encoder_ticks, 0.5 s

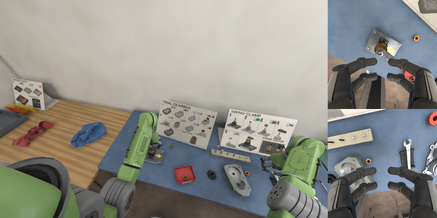R joints 35 15 65 12 143 113 -153, 509 -492 138, 0 0 -100, -15 -99 0, 22, tips 18 -19 131, 18 19 130, -18 19 130, -18 -19 131. L joints -1 -26 81 54 127 139 -115, 468 193 158, 0 -1 -100, 44 -90 0, 21, tips 18 18 130, 18 -18 131, -18 -18 130, -18 18 130. Torso joints 833. Base. Camera 116 29 836, 72 18 -68, 24 -97 0
2449,2219,2788,2186,3680,3329,304,22,18,-19,131,18,19,130,-18,19,130,-18,-19,131,2031,1750,2966,2661,3494,3625,737,21,18,18,130,18,-18,131,-18,-18,130,-18,18,130,833,0,0,2048

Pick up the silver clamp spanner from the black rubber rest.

2444,2209,2789,2206,3668,3343,302,22,18,-20,131,18,19,130,-18,19,130,-18,-19,130,2039,1753,2963,2659,3498,3622,732,20,18,18,130,18,-18,131,-18,-18,130,-18,17,130,833,-16,-91,2048
